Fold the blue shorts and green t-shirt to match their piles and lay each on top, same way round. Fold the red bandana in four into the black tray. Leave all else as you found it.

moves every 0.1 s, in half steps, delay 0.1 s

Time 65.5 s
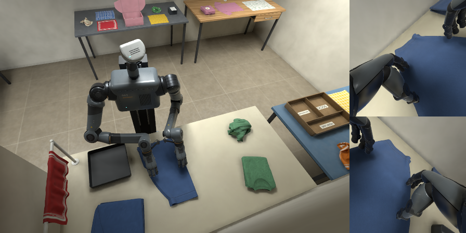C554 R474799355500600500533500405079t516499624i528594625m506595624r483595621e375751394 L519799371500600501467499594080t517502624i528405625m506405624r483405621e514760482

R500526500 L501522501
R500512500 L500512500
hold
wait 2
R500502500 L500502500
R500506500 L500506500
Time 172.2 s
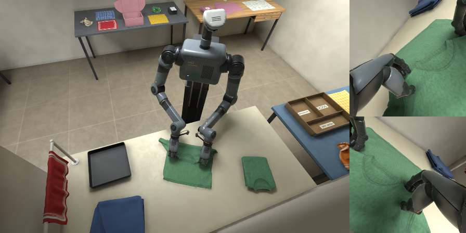C554 R511806387500600497479497402018t518535620i525567623m506573623r485574621e477742493 L563806375499600497520503598036t517477623i526427624m506424624r485426621e618745474

R501500507t501512496i499489498m500490499r501492500 L501500507t500498500i500504500m500504500r500504500
R500500506t500502501i499493499m500495500r501492500 L501500507t500497500m500504500r500503500
R500500506t500497503i500494499m500498501r501492500 L500500506t500493499i500504499r500504500
R501500504t500495504i500496500m500500502r501493500 L501500504t502478494i499512497m500506498r500504500
R501502504t500494503i500497500 L501500504t504465487i498520494m500510497r500504500
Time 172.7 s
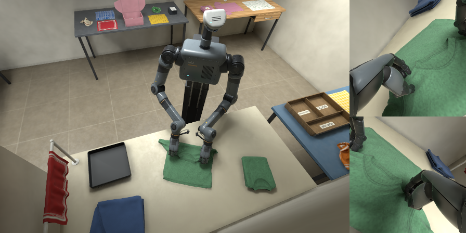C554 R511806389500600497479497402000t518546618i525560623m506561622r486563621e477742494 L564806377499600497520503598028t517474623i526431624m506429624r485431621e618745476

R503502506t500493503i500500501m500501501r500499500 L501500504t504466485i498520494m500511497r500504500
R501500507t499488504i500504502m500500501r500502500 L500500506t503478489i499515495m500510498r500504500
R500500506 L500502506t502487494i499513496m500507499r500505500
R501500504t499495502i500501501m500499501r500499500 L500502506i499515495m500506499r501506500
R501500504t500503500i500498500r500495500 L500502506t503488494i499516494m500505499r501506500
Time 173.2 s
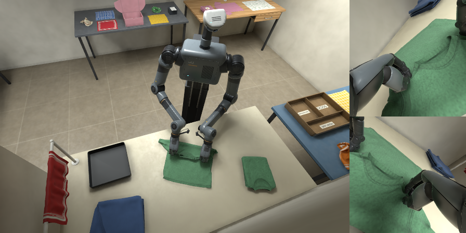C554 R512806390500600497479497402012t517533623i525562625m506562624r486562621e477742495 L564806378499600497520503598000t518448615i524443622m506442621r486438621e618745477

R500500506t501514496i499492498m500497499 L503500506t503486494i499517494m500506499r500505500
R500500506t503525490i499485495m500493497 L503500506t503486494r500504500
R500500506t504532484i498481492m500490496r500498499 L500500506t504485492i499517493m500506498r500503500
R501500504t505529484i498481491m500491496r500498500 L500500506t504481489i498520491m500507497r500504500
R501500504t505528484i498480491 Lt505481489i498521491m500508497
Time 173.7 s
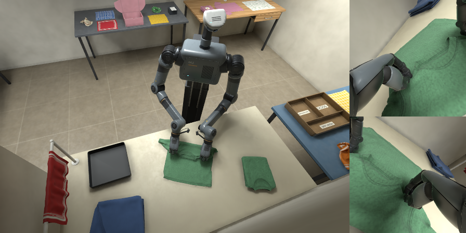C554 R512806391500600497479497402000t517544620i524558624m506556623r487556621e477742496 L564806380499600497520503598000t517448617i524444624m506444622r487444621e619745479

Rt505528484m500492497r500498500
Rt505529484i498478490 Lt505480488i498521490
Rr500498500 Li498521490m500508497r500501500
Rt506529483i498477490m500491496 Lt505479488
Rt506529483r500498500 Lr500501500
Lt505479487i498522489m500509496r500501500
Rt506530483i498476489m500490496 Lt505478487r500502500
hold
Rr500499500
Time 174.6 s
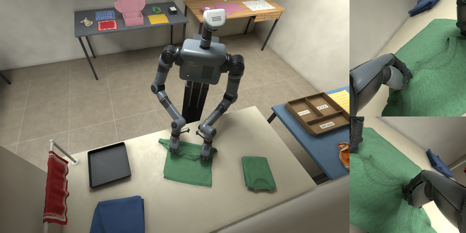C554 R512806392500600497479497402000t516545621i525558625m506556624r487552621e477742497 L564806380499600497520503598000t516448618i524444624m506446623r487449621e619745479

Rm500490495
Ri498475489 L500498503
R499496501t506531482 L500494500
R500490503 L500488500
R500482503499500501500i498475488m500489495r500499500 L500480500497498500500
R500478500 L500474500
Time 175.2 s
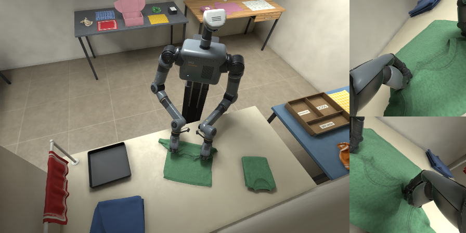C554 R512804392499600496479496402000t516545621i524558625m506556624r487551621e476742497 L564804380499600496520504598000t516448618i524444624m506446623r487450621e619745479

R500476500497498500500 L499472499497500500500
R501476501 L500476497
R501486501 L501486499
L500496500
L500500500r500499500
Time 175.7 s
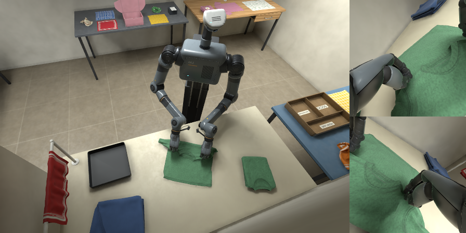C554 R512799392499600495480495402000t516545621i524558625m506556624r487551621e475742498 L564799380499600495520505598000t516448618i524444624m506446623r487449621e620745480

Lt505479488i498522490
Lt503486491i499517493m500506497
Lt502491494i499514495m500505498
L500498500t501501498i500505498m500498500r499493501
L500496497t499523504i501487502m500489502r499485501
L500496497t497539504i503472502m500476502r498475500
L500496497t497540504i502475502m500473502r498474499
L499496499499500501500t500526501i502481500
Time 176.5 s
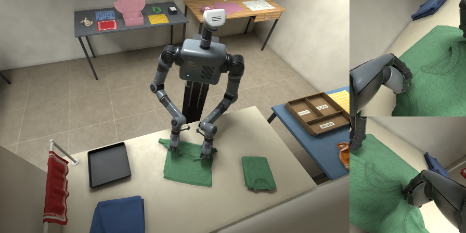C554 R512800392499600495480495402000t516545621i524558625m506556624r487551621e475742498 L564798379499600495520505598028t515474622i526427627m506430625r485430622e620745479

Li501493498m500491499
L500498500
Lt501500501i500500499
hold
L500502500t501499501
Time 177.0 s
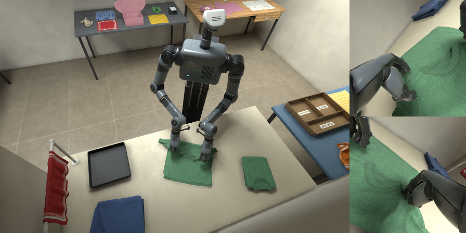C554 R512799392499600495480495402000t516545621i524558625m506556624r487551621e475742498 L564798379499600494520506598058t516491623i527416625m506417625r484417621e620745479

L501504501i500501500
Lt501499501
hold
hold
L499504501
L500508503
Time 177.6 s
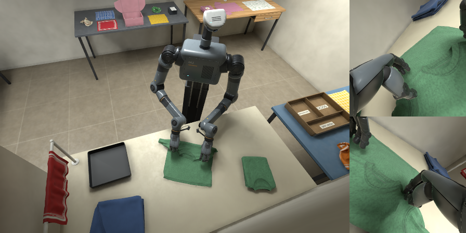C554 R512799392499600495480495402000t516545621i524558625m506556624r487551621e475742498 L564798379499600494520506598057t517490624i527417625m506417625r484417621e620745479

L501512504
L500516503497502500500
L499518501
L500518503500500500500
L500516500
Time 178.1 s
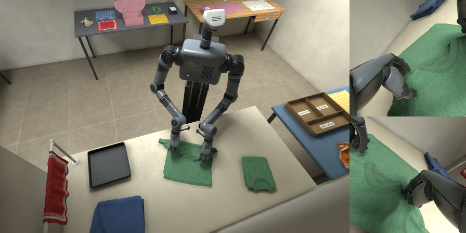C554 R512799392499600495480495402000t516545621i524558625m506556624r487551621e475742498 L564803380499600494521506598056t517490624i527417625m506417625r484417621e619745480

L500516500
L500512500
L500508500
hold
L500502500
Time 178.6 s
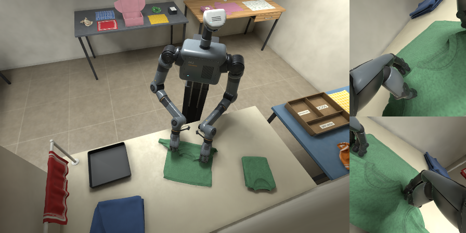C554 R512800392499600495480495402000t516545621i524558625m506556624r487551621e475742498 L564806380499600494520506598056t517490624i527417625m506417625r484417621e619746480

hold
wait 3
L500502500
hold
L500502500
L500502500
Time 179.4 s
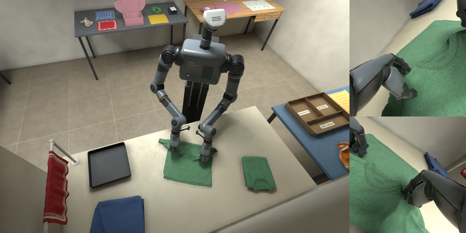C554 R512799392499600495480495402000t516545621i524558625m506556624r487551621e475742498 L564806380499600494520506598057t517490624i527417625m506417625r484417621e619746480

L500504500t500500499
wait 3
L500502500
hold
hold
L500500500496500501500t501499501
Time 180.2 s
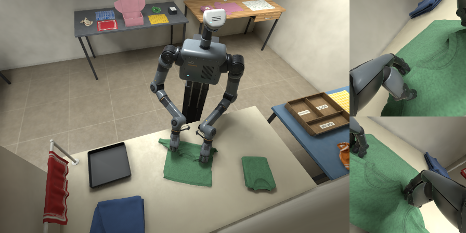C554 R512799392499600495480495402000t516545621i524558625m506556624r487551621e475742498 L564807380499600494520506598057t516490623i527417625m506417625r484417621e619746480

L501500501493500501500t501497501i500502500m500503500r500502500
L501500504t501496501i500501500m500501500r500505500
L501502504499498501500t501488499i500505499m500503499
L501504504t500496500i500503500m500504500
L501504504t500496500i500505500m500505500r500504500
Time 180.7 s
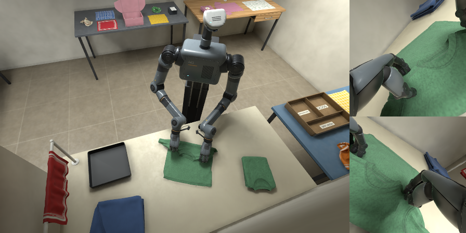C554 R512799392499600495480495402000t516545621i524558625m506556624r487551621e475742498 L564807381498600491520509598046t517483623i527420625m506420624r485421621e619746482

L500502506t500499500i500504500
L501504507t500491499i500506499r500505500
L503504506t502476494i499514497m500506498r500504500
L503502506t504464488i498521495m500511497r500504500
L501502504t504465486i498521494m500513497r500505500
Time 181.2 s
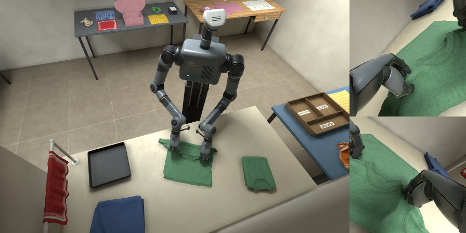C554 R512799392499600495480495402000t516545621i524558625m506556624r487551621e475742498 L565807382498600491520509598014t518462619i525435623m506428623r485427621e619746484

L500502506t502478491i499515496m500511498r501506500
L501502507t501491497m500507499r501507500
L501500507t501495499i499510498m500504500r501507500
L503500506t500497500i499509498r501506500
L501500504t500498500r500505500
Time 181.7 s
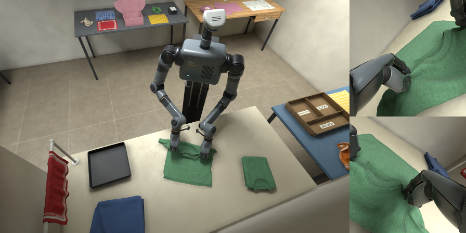C554 R512799392499600495480495402000t516545621i524558625m506556624r487551621e475742498 L565807384498600491520509598000t519452617i525439623m506438622r486437621e619746485

L500502506t500498500m500503500r500504500
L500502506t500495499i499510497m500504500
L501500507t501490496i499513496m500505499r500502500
L501502507t502485493i499516494m500507498r500502500
L503502506t503480489i498520492m500508497
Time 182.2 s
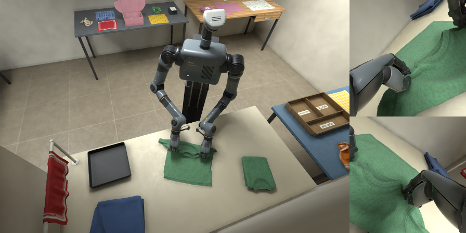C554 R512799392499600495480495402000t516545621i524558625m506556624r487551621e475742498 L565807385498600491520510598000t518452618i525439624m506440623r486441621e620745487

L501502504m500508497r500502500
L501502504t503481490m500508497r500502500
Lt502482491i498519493
Lt502484492i499518493m500507498
Lt503481490i498521492m500508497r500502500
L500502500t503478487i498523490m500510496
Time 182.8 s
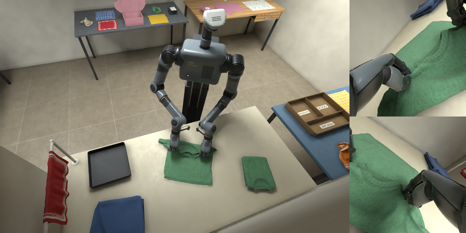C554 R512799392499600495480495402000t516545621i524558625m506556624r487551621e475742498 L565807386498600491520510598000t518451619i525439625m506441624r487445621e620745487

Lt503477487
Li498523490m500510496
Lt504476486r500501500
Li498524490
Lm500510495
hold
Lm500511495r500501500
hold
Li498525489
hold
Lt504475485
R500498500
R500492500 L501494501
R500484503 L501482501
R501474504499500501500 L500472500
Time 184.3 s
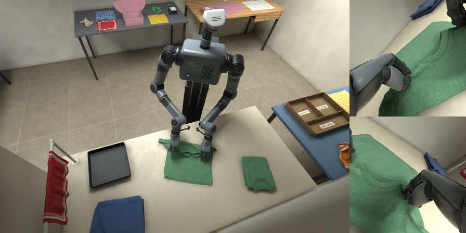C554 R512798392499600495480495402000t516545621i524558625m506556624r487551621e475742498 L566805386498600491520509598000t518451619i525440625m506442624r487447621e621745488

R501468504 L500462500
R499466504497500500500 L500458500
R499464504 L500460500
R500462506499500501500 L499460499501502499500
R501462504 L500460497
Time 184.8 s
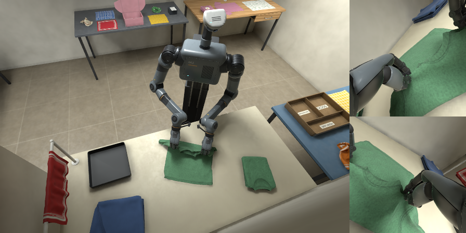C554 R512788394499600493480493402000t516545621i524558625m506556624r487551621e474742500 L565795386498600491520509598000t518451619i525440625m506442624r487447621e622745488

R501462504 L500460497500500500500
R503462506499500499500 L500460497
R501460507 L499460496
R501460507499500501500e491496497 L499462496
R501470504 L499470496
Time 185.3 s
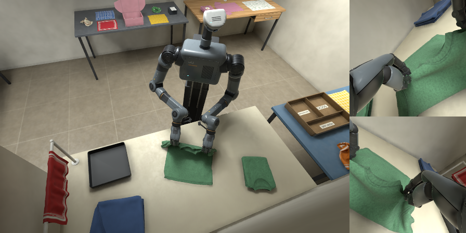C554 R513777395499600492480491402000t516545621i524558625m506556624r487551621e472741501 L565784385498600491520509597000t518451619i525440625m506442624r487447621e623745486

R500480503 L500480497
R500488500 L501490499e507500493
R500496500
hold
hold
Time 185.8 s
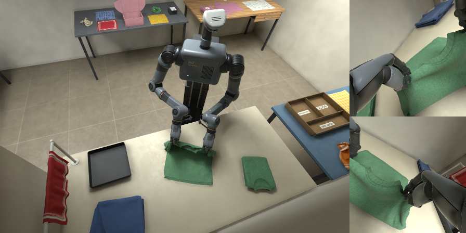C554 R513774396498600492480491402000t516545621i524558625m506556624r487551621e472741500 L565781385498600491520509597000t518451619i525440625m506442624r487447621e623745485

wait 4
R500498500 L499498499
R499488493497500500500 L497488492497500500500
R496474484494500500500 L497474483496500501500
R493462476493500501500 L494460475493498501500
R493454470493500501500 L493454468493498501500
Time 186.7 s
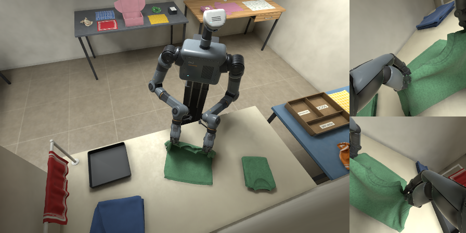C554 R512769392498599488480488403000t516545621i524558625m506556624r487551621e472741498 L564776381497599488520512597000t518451619i525440625m506442624r487447621e622745482

R494450469493498501500 L493450465493498501500
R493450468492498503500 L494450466492498500500
R494450466490498501500 L494450466490498501500
R497450466490498501500 L497450466490498501500
R497450466490500501500e496490467 L500450466490498501500
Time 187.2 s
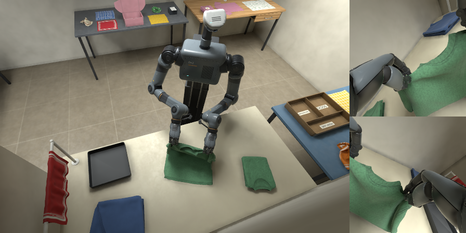C554 R510755383496598480482480404000t516545621i524558625m506556624r487551621e471739490 L563762371497598480518520596000t518451619i525440625m506442624r487447621e619745474

R500454466490500501500e496488467 L500452466490500501500
R503456466490498501500 L501454467490500501500
R503454466490498501500 L504454467492498503500
R505454466490500501500 L505454469492498503500
R507456465490498501500 L508456469490498501500
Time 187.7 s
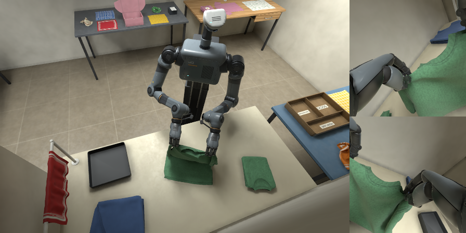C554 R511742373495596471483471406000t516545621i524558625m506556624r487551621e472737481 L563749362495596472516529594000t518451619i525440625m506442624r487447621e617744466

R510456465490498501500 L511456469490496501500
R510454465490496501500 L511454469490496501500r500501500
R511454463490496501500 L513454470489496500500
R511454463490496501500 L514456472489496500500e505492472
R511454463489496500500 L515454470490496501500
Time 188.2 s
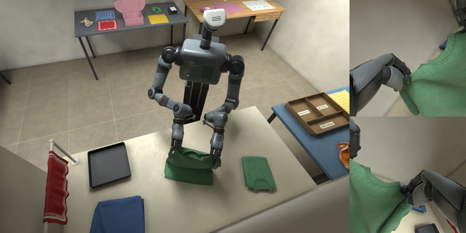C554 R514730362495593463487462408000t516545621i524558625m506556624r487551621e474733471 L566736353495592462513538592000t518451619i525440625m506442624r487447621e617742459

R514452460489496500500e503478463 L515454470490496501500
R514452460490496501500 L514454472489496500500
R514454460489496503500 L515454470489496500500
R512456459487496501500 L515456470490496501500
R514456457489496500500 L515458470490496501500
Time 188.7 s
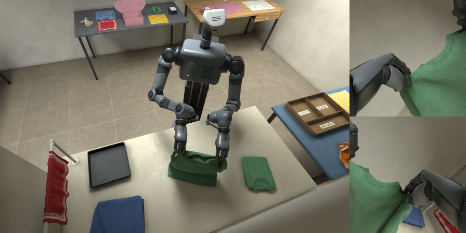C554 R518717351496588453491453412000t516545621i524558625m506556624r487551621e476727461 L571723344496588453509547588000t518451619i525440625m506442624r487447621e617739452

R514458457489496500500 L515460467489496500500
R514460457489496500500 L515460467489496500500
R512464456490496501500 L515464467490496501500
R514466455490496501500 L515466467490496501500
R515470456489496500500 L515468465489496500500
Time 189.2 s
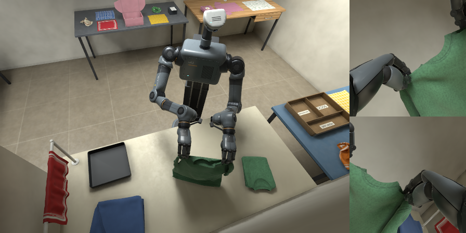C554 R522706338497583445494445417000t516545621i524558625m506556624r487551621e479720452 L575712335497583445505555583000t518451619i525440625m506442624r487447621e617735445

R514472455487496501500 L514474463487496501500
R514476455487496501500 L513478462487496501500
R512482453489496500500 L514480460489496500500
R508484452486498500500 L511482455487498501500
R505484449483500500500e513476479 L505484452484500502500
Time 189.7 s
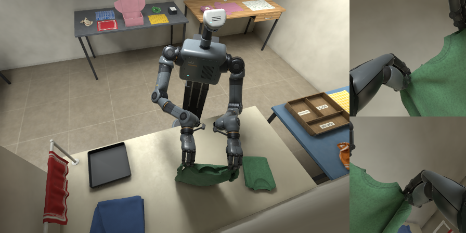C554 R525700324498577436497436423000t516545621i524558625m506556624r487551621e484714445 L579706323498577436502564577000t518451619i525440625m506442624r487447621e616732440

R503488446484500499500e508470477 L501486448483500500500
R495490442486500500500e506464475 L497488443486500500500
R494492441484500502500e508460474 L493490439486500500500
R490492442483500500500e510458473 L491492441484500502500
R493496453487498499500 L493494453487500501500
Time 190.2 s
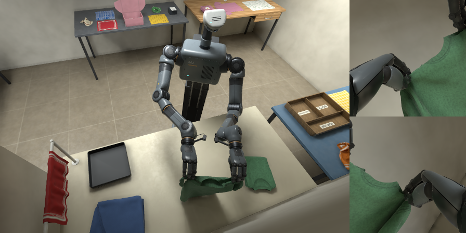C554 R524697308497567426498426433000t516546621i524558625m506556624r487551621e487704438 L578703306498567426502574567000t518451619i525440625m506442624r487447621e611727432

R494498469492500500500 L496498470492500500500
R499498487 L500498486494500500500
hold
R500498503 L500498503
hold
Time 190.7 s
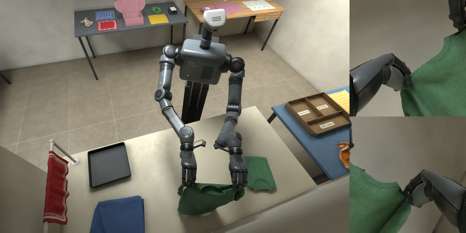C554 R524696304497564423498423436000t516546621i524558625m506556624r487551621e490701436 L578702302498564423502577564000t518451619i525440625m506442624r487447621e609725431

hold
hold
hold
hold
hold
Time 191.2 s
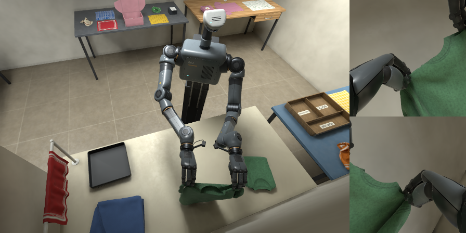C554 R524696303497564423498423436000t516546621i524558625m506556624r487551621e490701436 L578702302498564423502577564000t518451619i525440625m506442624r487447621e609725431

hold
hold
hold
hold
hold
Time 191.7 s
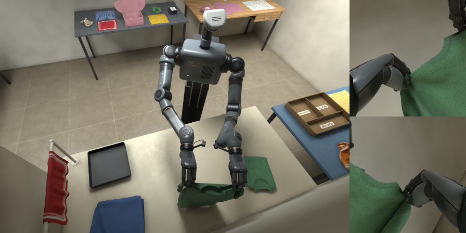C554 R524696303497564423498423436000t516546621i524558625m506556624r487551621e490701436 L578703302498564423502577564000t518451619i525440625m506442624r487447621e609725431

hold
hold
hold
hold
hold
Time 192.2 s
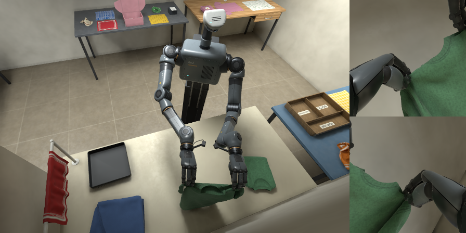C554 R524696304497564423498423436000t516546621i524558625m506556624r487551621e490701436 L578702302498564423502577564000t518451619i525440625m506442624r487447621e609725431

hold
hold
hold
hold
hold
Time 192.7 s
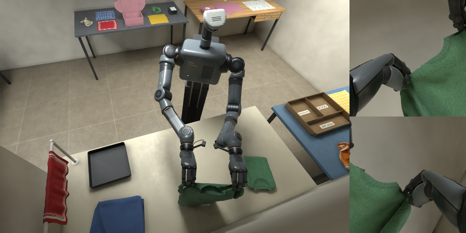C554 R524696304497564423498423436000t516546621i524558625m506556624r487551621e490701436 L578702302498564423502577564000t518451619i525440625m506442624r487447621e609725431

hold
hold
hold
hold
hold
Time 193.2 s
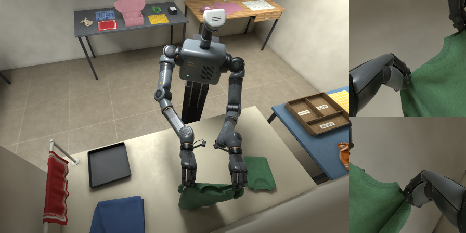C554 R524696304497564423498423436000t516546621i524558625m506556624r487551621e490701436 L578702302498564423502577564000t518451619i525440625m506442624r487447621e609725431

hold
hold
hold
hold
hold
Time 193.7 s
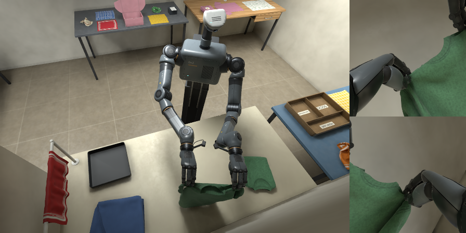C554 R524696304497564423498423436000t516546621i524558625m506556624r487551621e490701436 L578702302498564423502577564000t518451619i525440625m506442624r487447621e609725431

hold
hold
hold
hold
hold
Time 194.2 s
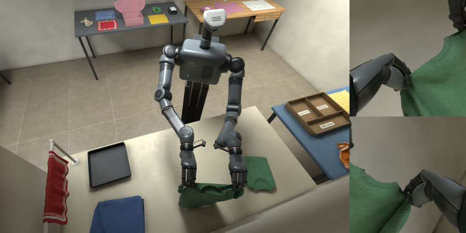C554 R524696304497564423498423436000t516546621i524558625m506556624r487551621e490701436 L578702302498564423502577564000t518451619i525440625m506442624r487447621e609725431

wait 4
R500510508 L500510508
R503524517500498500500 L500524517
R503538525 L500536525
R503546531 L500542531e510526532
R502550535503500500500 L502546535503500500500
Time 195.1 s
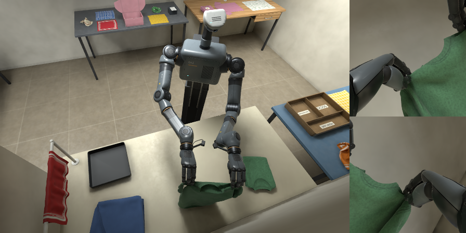C554 R524703308498564423498423436000t516546621i524558625m506556624r487551621e487708440 L578709306498564423502577564000t518451619i525440625m506442624r487447621e610730436

R503548537 L503546537
R502546538504498499500e479532527 L502544535503500500500
R502544538506498500500e478528526 L500542537504500501500
R502544541506500500500e483530528 L499540538506500500500
R502544541e485530530 L502540538506500500500
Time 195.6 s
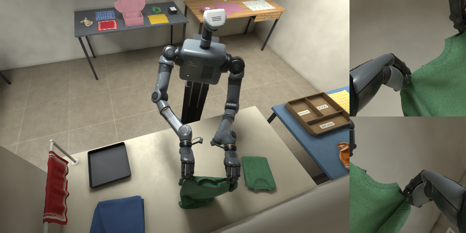C554 R525716318498567426499426433000t516546621i524558625m506556624r487551621e482717448 L578721316498567426502575567000t518451619i525440625m506442624r487447621e612737447

R502544541503500500500e486528531 L503540540e519516535
R503544542506500500500 L502542541504500499500e530514532
R503542542506500500500 L503540540506500500500e523512534
R502540541506500500500 L502538538504500501500e512514537
R500540542 L500538540506500500500e506514540
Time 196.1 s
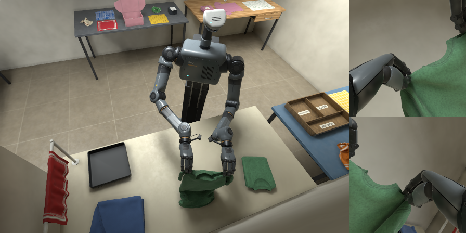C554 R525728330498570428498428430000t516546621i524558625m506556624r487551621e478725457 L579733327498570428502572570000t518451619i525440625m506442624r487447621e617741457

R499542544504500501500 L499538541e504512541
R500542545506500500500 L502536541503500500500e503512542
R502540547506500500500 L502538541506500500500
R500540545 L502538541506500500500
R500540542504500499500 L502538541e513504538
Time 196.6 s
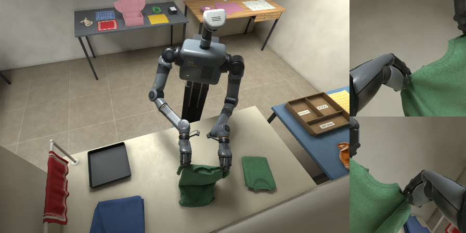C554 R525739342498573431498431427000t516546621i524558625m506556624r487551621e475732467 L579743339498573432502568573000t518451619i525440625m506442624r487447621e618744469

R502542544506500500500 L500538540503500500500e517502537
R502542544506500500500 L503538540506500500500e519502532
R502542544 L502538541506500500500e517502534
R500540542504500501500 L502538541506500500500
R502540544506500500500 L500540540506500500500
